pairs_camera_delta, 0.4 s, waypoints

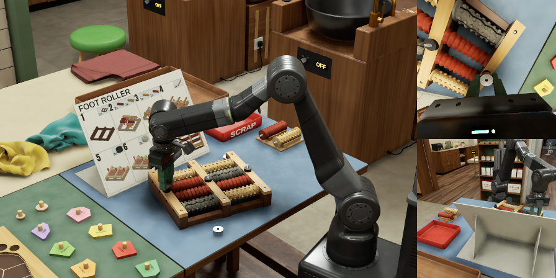R -124 130 2006, 1 87 49, -48 43 -77, 27. Base. Camera 1168, -1 -88 -48

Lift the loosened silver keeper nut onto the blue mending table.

position x=+0 y=-5 z=-3 rotation rx=+0.0 ry=-4.9 rz=-2.7 grip=-10 | base forward=+0 left=+0 turn_left=+0.0
